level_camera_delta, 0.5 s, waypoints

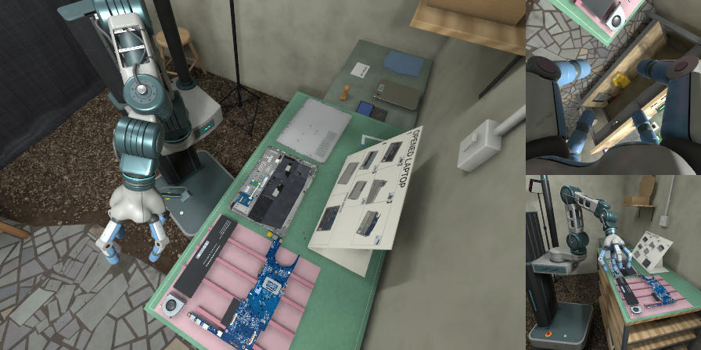R -285 566 155, -23 81 -55, -44 -58 -68, 89, tips 0 -53 157, 54 0 157, 0 54 157, -54 0 157. Base. Camera 797, 1 85 52, 100 -2 0

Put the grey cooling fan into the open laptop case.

R528589415520448539502t500499500i501500500m500501500r499500500
